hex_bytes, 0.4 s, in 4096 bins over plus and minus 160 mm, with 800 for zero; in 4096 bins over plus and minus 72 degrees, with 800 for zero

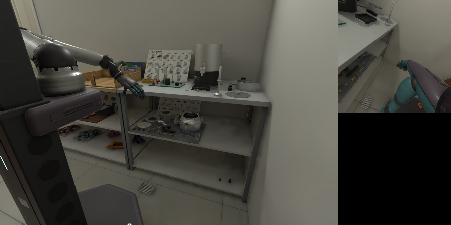R -209 252 899, 10 97 20, 93 -2 -38, 96, tips 16 -22 118, 21 115 119, 4 116 120, -13 117 116, -28 111 98. Base. Camera 1044, -1 37 93, 100 2 0

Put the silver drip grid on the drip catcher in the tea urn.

7977F59B9800800800000800800800800800800800800800800800800800800800800800800
